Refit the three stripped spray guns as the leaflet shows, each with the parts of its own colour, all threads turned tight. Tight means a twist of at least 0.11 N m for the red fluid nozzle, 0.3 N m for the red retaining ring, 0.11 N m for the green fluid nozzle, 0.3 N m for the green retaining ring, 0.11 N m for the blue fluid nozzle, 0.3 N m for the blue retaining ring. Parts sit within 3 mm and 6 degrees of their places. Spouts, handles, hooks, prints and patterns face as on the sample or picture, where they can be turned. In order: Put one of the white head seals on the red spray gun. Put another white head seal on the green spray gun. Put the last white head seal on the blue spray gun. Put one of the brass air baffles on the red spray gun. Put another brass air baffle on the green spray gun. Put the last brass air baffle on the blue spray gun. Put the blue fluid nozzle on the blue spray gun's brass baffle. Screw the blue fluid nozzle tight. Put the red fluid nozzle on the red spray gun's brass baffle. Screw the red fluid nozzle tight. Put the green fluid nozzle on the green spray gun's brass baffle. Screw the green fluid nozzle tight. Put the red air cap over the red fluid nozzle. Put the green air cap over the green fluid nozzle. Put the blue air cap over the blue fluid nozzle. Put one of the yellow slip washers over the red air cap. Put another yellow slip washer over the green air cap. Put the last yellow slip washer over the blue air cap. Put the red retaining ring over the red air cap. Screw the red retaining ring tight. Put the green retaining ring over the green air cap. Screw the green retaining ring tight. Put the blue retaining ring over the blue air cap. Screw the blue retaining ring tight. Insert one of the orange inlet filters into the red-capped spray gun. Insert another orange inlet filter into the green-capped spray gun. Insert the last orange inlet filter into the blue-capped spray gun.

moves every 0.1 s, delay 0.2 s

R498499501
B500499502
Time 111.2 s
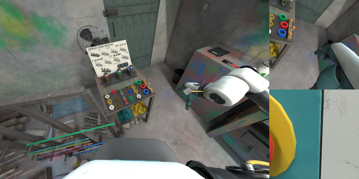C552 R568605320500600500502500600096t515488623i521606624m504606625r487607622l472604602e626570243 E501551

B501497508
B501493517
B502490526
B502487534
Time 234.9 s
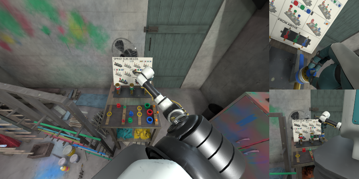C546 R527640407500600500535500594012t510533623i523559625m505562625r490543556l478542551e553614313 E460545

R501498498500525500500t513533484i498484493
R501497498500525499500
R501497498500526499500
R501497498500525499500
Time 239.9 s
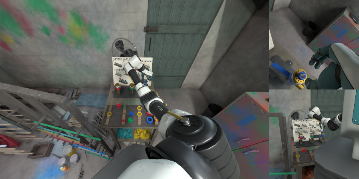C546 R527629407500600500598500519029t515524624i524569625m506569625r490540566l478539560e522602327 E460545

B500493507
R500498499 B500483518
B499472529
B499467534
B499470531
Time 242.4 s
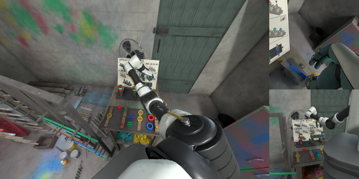C546 R527629407500600500598500521029t515524624i524569625m506569625r490540566l478539560e523602326 E460545

R489500484500473500500t500505499i499498500l501500499
R481505475500467500500t500500501i500499500m501499500l501500500
R476510468500465500500t500505499i500498499m500498499
R472513464500464500500t500498500i500501500m500501500
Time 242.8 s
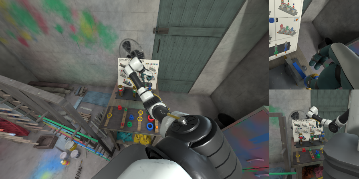C546 R523629402501600500585499552023t515528624i523567625m506567625r490540566l479539559e529611319 E460545

R470515462500464501500t500498500i500500501m500500501
R470516461500463501500
R470516461499463500500
R471516461500464500500
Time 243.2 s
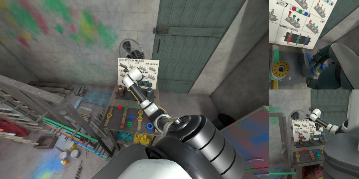C546 R512636389500600500550500586024t515527624i523567626m506567626r490540566l479539559e537623305 E460545

R471516461500464500500
R472517460499464501500
R473517460499463501500
R475517460499463500500
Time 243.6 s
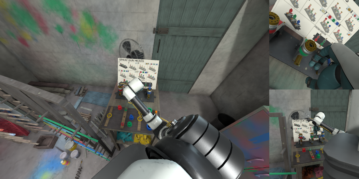C546 R501642374500600500504500600024t515527624i523566626m506567626r490540566l479539559e542629290 E460545

R476517460500463500500
R478517460500464500500
R479518459499463501500
R480517460499464501500
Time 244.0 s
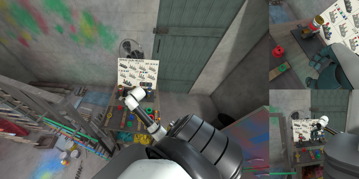C546 R492649358501600501456500590024t515527624i523566626m506567626r490540566l479539559e547632278 E460545

R480518459499463500500
R479518459499463500500
R479518460499464500500
R480518462499465500500
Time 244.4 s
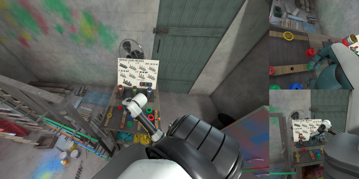C546 R485656343500600500419500558024t515527624i523566626m506567626r490540566l479539559e549633269 E460545

R483518465499468500500
R487517473499475500500
R491515482500483500500
R495510491500491500500
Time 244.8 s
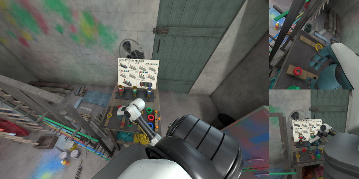C546 R478664330500600500402500520024t515527624i523566626m506567626r490540566l479539559e546634264 E460545

hold
hold
hold
hold
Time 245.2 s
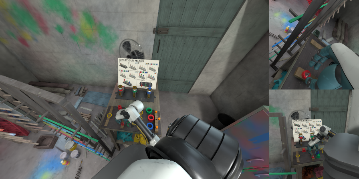C546 R477666327500600500401500512024t515527624i523566626m506567626r490540566l479539559e545634263 E460545

hold
R498499501
hold
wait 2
R499503500
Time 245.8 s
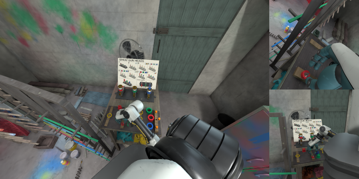C546 R477666328500600500401500512024t515527624i523566626m506567626r490540566l479539559e544634263 E460545

R499508500
R499513500
R499516500
R499514500
R499510500
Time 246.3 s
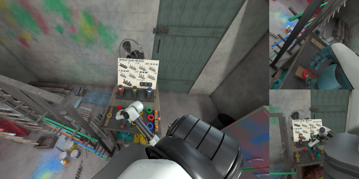C546 R477670328500600500401500512024t515527624i523566626m506567626r490540566l479539559e544634263 E460545

R499505500
hold
hold
hold
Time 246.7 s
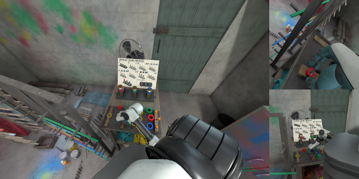C546 R477674328500600500401500512024t515527624i523566626m506567626r490540566l479539559e544634262 E460545

Rt500504501i500494500m500494500
Rt500504501
Rt500505500i500493500m500494500
Rt500504499i500497499m500498499
Rt501511497i499495498m500496498r500500499l500500499
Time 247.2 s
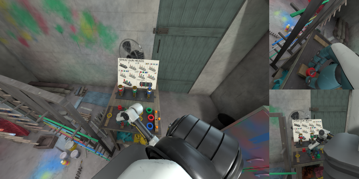C546 R477674328500600500401500512017t515529625i524562626m506562626r490540566l479539559e544634262 E460545

Rt501518494i499493497m500494496r500500497l500500497
Rt501519494i499492497m500492497
Ri499490497m499491497r500500497l501500497
Rr500500497
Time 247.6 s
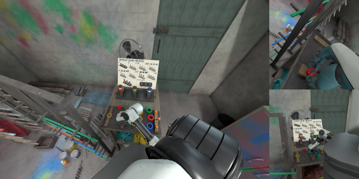C546 R477674328500600500401500512015t515532624i524561626m507561625r490540563l479539557e544634262 E460545

Rm499491496l501501498
Rr500500497l500500498
R499498500
R499492500r500501497l500500498
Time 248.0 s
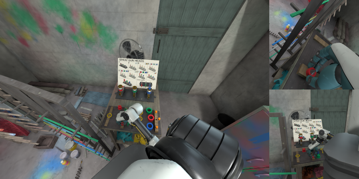C546 R477674328500600500401500512014t515531624i524560625m506561625r490540560l479540554e544634262 E460545

R499486502
R497481511
R495480522t502518494r499501499l500501499
R492479533
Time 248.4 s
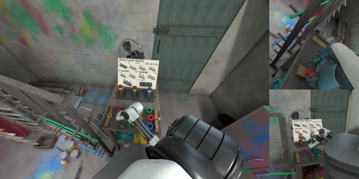C546 R477670330500600500401500512014t515531624i524560625m506561625r491541557l479540552e544634265 E460545

R491478542
R489475551r500501499l500501499
R488473557
R488471560
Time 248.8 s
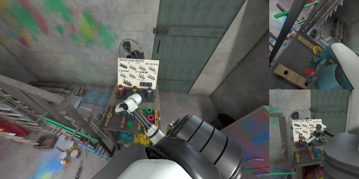C546 R474662345500600500401500512014t516532624i525560626m506561625r490542557l478541551e542632282 E460545

R489470560
R491468561
R493468559
R495466559
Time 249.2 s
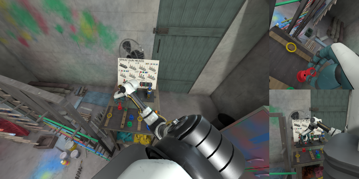C546 R469651368500600499401500512014t516532624i525560626m506561625r490542556l478541551e533624303 E460545

R497465558
R498467556
R498472550
R499486536
